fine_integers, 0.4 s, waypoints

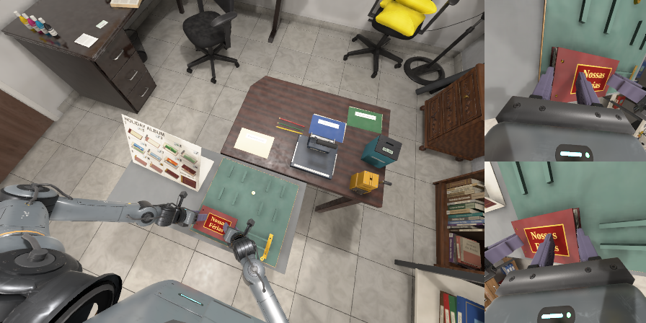R 211 79 58, 25 42 -88, -1 -90 -43, 44. L 214 236 58, 24 -42 -87, -1 -90 43, 45. Base. Camera 212 20 979, 34 13 -93, 35 -94 0
21108,7896,5766,-26780,951,-3328,4445,21415,23597,5763,26743,575,3247,4462,0,0,0

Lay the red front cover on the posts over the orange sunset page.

21162,8065,5640,-26723,952,-3328,4377,21401,23366,5703,26680,579,3228,4393,-5,10,0
